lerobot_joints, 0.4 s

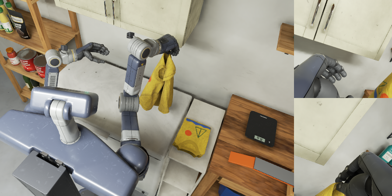R joints -31 96 8 78 -52 -103 2, 569 -134 549, 46 -15 -88, 82 -32 48, 0, tips 14 42 125, 22 52 126, 2 48 125, -13 47 121, -27 49 109. L joints 46 58 -21 112 76 -76 54, 492 167 447, 25 -89 -37, -94 -14 -31, 41, tips 15 -19 124, 21 -75 125, 4 -75 125, -13 -76 121, -28 -78 109. Torso joints 599. Base. Camera -224 -374 1211, 59 24 -77, 44 -90 5
{"right_j1.pos": -30.6, "right_j2.pos": 95.5, "right_j3.pos": 8.1, "right_j4.pos": 77.6, "right_j5.pos": -51.8, "right_j6.pos": -103.5, "right_j7.pos": 1.9, "right_grip.pos": 0, "right_thumb_x.pos": 14.4, "right_thumb_y.pos": 41.9, "right_thumb_z.pos": 124.7, "right_index_x.pos": 22.1, "right_index_y.pos": 51.6, "right_index_z.pos": 126.1, "right_middle_x.pos": 2.2, "right_middle_y.pos": 47.6, "right_middle_z.pos": 124.8, "right_ring_x.pos": -12.8, "right_ring_y.pos": 46.9, "right_ring_z.pos": 121.1, "right_little_x.pos": -27.2, "right_little_y.pos": 48.8, "right_little_z.pos": 108.8, "left_j1.pos": 45.9, "left_j2.pos": 57.8, "left_j3.pos": -21.0, "left_j4.pos": 111.6, "left_j5.pos": 76.2, "left_j6.pos": -76.2, "left_j7.pos": 54.5, "left_grip.pos": 43, "left_thumb_x.pos": 15.1, "left_thumb_y.pos": -19.0, "left_thumb_z.pos": 123.9, "left_index_x.pos": 20.8, "left_index_y.pos": -74.6, "left_index_z.pos": 125.3, "left_middle_x.pos": 4.0, "left_middle_y.pos": -75.3, "left_middle_z.pos": 124.9, "left_ring_x.pos": -12.5, "left_ring_y.pos": -75.7, "left_ring_z.pos": 121.4, "left_little_x.pos": -27.6, "left_little_y.pos": -78.3, "left_little_z.pos": 108.9, "t1.pos": 599.2, "forward.pos": 0.0, "left.pos": 0.0, "turn_left.pos": 0.0}

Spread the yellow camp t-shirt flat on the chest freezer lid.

{"right_j1.pos": -29.7, "right_j2.pos": 96.0, "right_j3.pos": 6.2, "right_j4.pos": 70.9, "right_j5.pos": -57.1, "right_j6.pos": -103.8, "right_j7.pos": 9.0, "right_grip.pos": 0, "right_thumb_x.pos": 19.1, "right_thumb_y.pos": 74.3, "right_thumb_z.pos": 108.1, "right_index_x.pos": 18.7, "right_index_y.pos": 30.3, "right_index_z.pos": 116.0, "right_middle_x.pos": 4.7, "right_middle_y.pos": 39.2, "right_middle_z.pos": 120.3, "right_ring_x.pos": -12.8, "right_ring_y.pos": 47.6, "right_ring_z.pos": 122.0, "right_little_x.pos": -27.0, "right_little_y.pos": 48.7, "right_little_z.pos": 108.7, "left_j1.pos": 47.4, "left_j2.pos": 52.2, "left_j3.pos": -26.5, "left_j4.pos": 120.6, "left_j5.pos": 65.0, "left_j6.pos": -79.4, "left_j7.pos": 72.2, "left_grip.pos": 42, "left_thumb_x.pos": 15.2, "left_thumb_y.pos": -18.6, "left_thumb_z.pos": 124.0, "left_index_x.pos": 20.8, "left_index_y.pos": -75.1, "left_index_z.pos": 125.3, "left_middle_x.pos": 4.0, "left_middle_y.pos": -75.3, "left_middle_z.pos": 124.9, "left_ring_x.pos": -12.6, "left_ring_y.pos": -75.5, "left_ring_z.pos": 121.4, "left_little_x.pos": -27.6, "left_little_y.pos": -78.1, "left_little_z.pos": 108.9, "t1.pos": 598.8, "forward.pos": -0.1, "left.pos": 0.0, "turn_left.pos": 0.0}
